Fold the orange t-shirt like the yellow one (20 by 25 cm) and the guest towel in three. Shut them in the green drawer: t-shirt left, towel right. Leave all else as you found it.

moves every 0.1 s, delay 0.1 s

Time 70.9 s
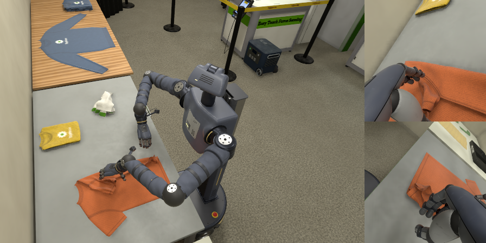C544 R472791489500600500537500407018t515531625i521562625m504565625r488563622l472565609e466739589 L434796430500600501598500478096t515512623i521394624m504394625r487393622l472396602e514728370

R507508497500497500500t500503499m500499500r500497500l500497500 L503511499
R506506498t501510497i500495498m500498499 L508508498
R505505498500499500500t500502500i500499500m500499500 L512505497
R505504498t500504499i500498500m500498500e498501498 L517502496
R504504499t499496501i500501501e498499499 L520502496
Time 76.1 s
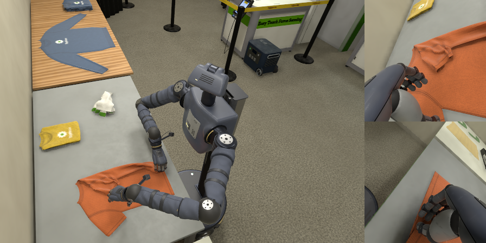C544 R498803455500600500541500409008t515535624i521558626m504558625r488559622l472561609e458767549 L453783389500600500584500447063t515492624i521414625m504413625r488414622l473413610e546720351

R507493486t500498500i500503500m500502500r500502500l500502500 L495500485500503500500t499500500i500501500m500501500r500504500l500503499
R506490485i500502500 L495501486500503500500t500497500i500504500m500504500r500502500
R506488485t500497500i500503500m500503500r500503500l500503500 L495501486500503500500t499505500i500501500m500504500r500503500l500502500e496499501
R506487485 L495502487500503500500t500498500m500501500l500501500e496499501
R507486485t500496500i500503500m500504500r500504500l500504500e496497477 L495501487500503500500t500493499i500504500m500501500r500503500l500502500e496503501
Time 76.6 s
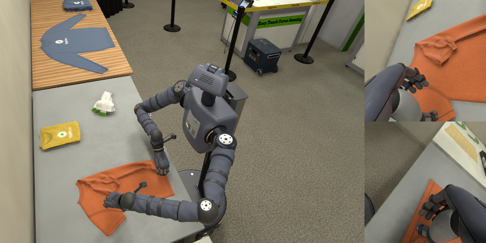C544 R501799447500600500541500409013t515533624i521561626m504561625r488562622l472563609e457769539 L450784382500600500581500442049t515483624i521421625m504419625r488419622l473417609e545721352

R507487484 L496501488t500499500i500501500
R507489484t501497500i500503500m500503500r500503500l500503500 L496501488500501500500t500496500i500503500m500503500r500502500l500502500
R507492484 L495503489t500502500i500500501m500501500
R506491483t500497500i500503500m500502500r500502500l500503500 L494502490t500496500i500503500m500501500r500502500l500502500
R505492483t500498500 L495502491499500500500t500502500i500501500m500504500
